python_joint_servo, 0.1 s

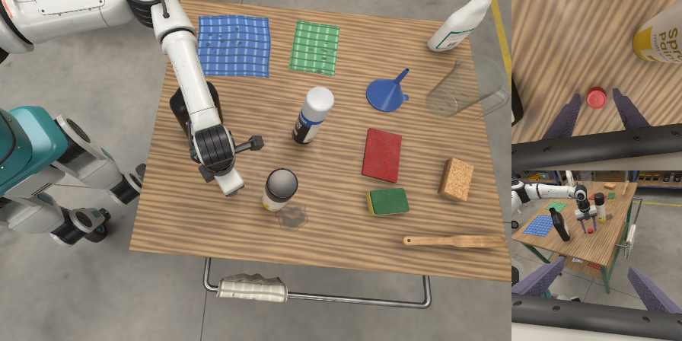R joints 79 37 -31 127 -78 90 36, 344 -31 1220, 21 72 -66, 85 -47 -24, 128. L joints 87 72 -98 92 -91 79 101, 445 445 877, 0 0 -100, 99 -16 0, 64. Torso joints 378. Camera 616 382 1566, -20 20 -96, 65 76 3
right.servo_j([1.372, 0.646, -0.538, 2.225, -1.364, 1.567, 0.624])
right.gripper.move(0.128)
left.servo_j([1.520, 1.260, -1.718, 1.614, -1.590, 1.378, 1.771])
left.gripper.move(0.064)
torso.move(0.378)

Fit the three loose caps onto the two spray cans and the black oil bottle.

left.servo_j([1.514, 1.266, -1.720, 1.625, -1.601, 1.363, 1.778])
left.gripper.move(0.052)
